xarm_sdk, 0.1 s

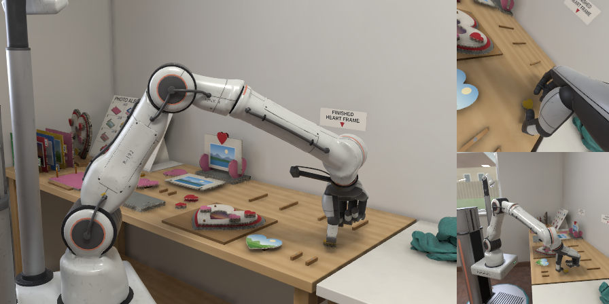R 664 -74 802, 1 3 -100, 66 75 3, 28, tips 24 32 154, 23 101 156, 9 62 105, -14 57 94, -30 56 84. Base. Camera -134 -1130 1310, 41 89 -21, 91 -42 1
arm.set_servo_cartesian([663.7, -74.4, 802.1, 178.2, -1.0, 138.8])
arm.set_gripper_position(175)
arm.move_thumb(23.7, 32.0, 154.3)
arm.move_index(23.5, 101.2, 156.3)
arm.move_middle(9.2, 61.5, 105.3)
arm.move_ring(-13.8, 57.3, 93.8)
arm.move_little(-30.0, 55.6, 84.4)
base.move(0.0, 0.0, 0.0)

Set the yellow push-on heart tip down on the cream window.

arm.set_servo_cartesian([663.7, -73.4, 798.0, 178.3, -0.4, 138.1])
arm.move_thumb(23.8, 31.8, 154.3)
arm.move_index(23.5, 101.6, 155.6)
arm.move_middle(9.3, 61.5, 105.4)
arm.move_ring(-13.9, 57.3, 93.9)
arm.move_little(-30.4, 55.4, 84.4)
